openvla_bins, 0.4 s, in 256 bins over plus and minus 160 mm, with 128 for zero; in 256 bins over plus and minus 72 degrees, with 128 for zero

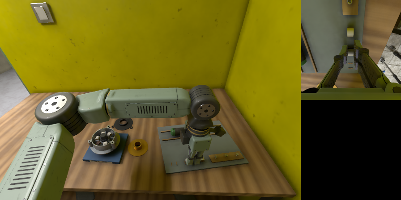R 148 204 510, 6 81 58, 9 58 -81, 13. Base. Camera 511, -6 -81 -58

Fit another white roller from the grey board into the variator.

111 101 114 128 128 128 22 128 128 128
